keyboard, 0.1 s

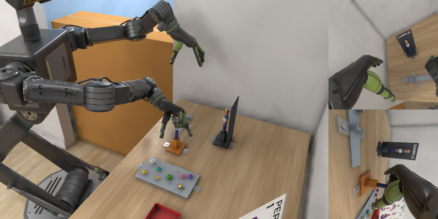R 41 668 829, 5 63 -77, 100 -5 3, 67, tips 15 -10 124, 15 101 125, 6 43 74, -10 40 66, -22 39 59. L 85 469 1043, 0 100 0, -99 0 14, 96, tips 15 12 123, 21 -106 124, 4 -106 125, -13 -107 122, -28 -104 102. Base. Camera 1515, -1 56 83, 100 1 0

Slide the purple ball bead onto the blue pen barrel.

R> r9 x20 thumb 0 1 -1
